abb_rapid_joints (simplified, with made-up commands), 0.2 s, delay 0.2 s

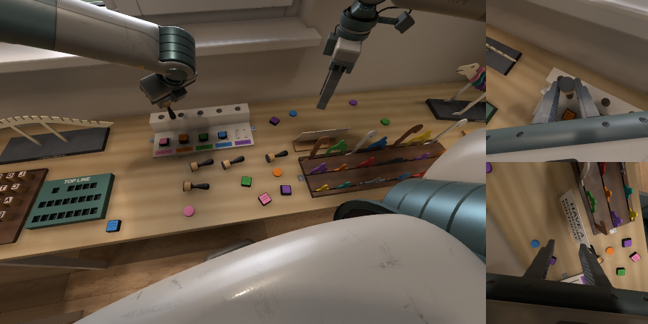R joints 123 72 -112 126 -77 93 3, 447 -400 190, 0 -1 -100, -74 67 0, 50. L joints 111 9 -113 110 -110 87 -54, 640 34 158, 57 26 -78, 41 -91 0, 31. Torso joints 597. Base. Camera 119 -27 548, 49 -19 -85, -35 -94 0
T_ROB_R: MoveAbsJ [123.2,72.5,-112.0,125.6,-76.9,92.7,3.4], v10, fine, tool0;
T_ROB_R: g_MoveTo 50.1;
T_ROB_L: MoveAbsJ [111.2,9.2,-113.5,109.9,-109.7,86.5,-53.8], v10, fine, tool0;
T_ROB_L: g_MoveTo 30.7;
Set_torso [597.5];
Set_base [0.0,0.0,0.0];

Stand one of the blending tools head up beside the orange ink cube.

T_ROB_L: MoveAbsJ [110.0,5.7,-116.2,109.0,-118.2,85.4,-53.7], v80, fine, tool0;
T_ROB_L: g_MoveTo 24.7;
